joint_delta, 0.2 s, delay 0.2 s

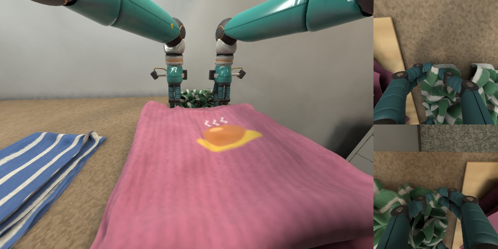R joints 98 28 -67 40 79 -84 -158, 665 -125 819, 4 0 -100, -99 -16 -4, 12, tips 0 -15 146, 12 12 147, -12 15 147. L joints 104 12 -71 19 -97 82 27, 660 41 819, 3 0 -100, 100 -3 3, 15, tips 0 12 146, 12 -14 147, -12 -26 147. Torso joints 428. Base. Head 0 29. Camera 193 0 990, 88 0 -48, 0 -100 0

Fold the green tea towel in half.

R504486500469500502484488t500503500i500491500m500491500 L508475501445501493473485t500491500i500507500m500503500 B500500500 E500500
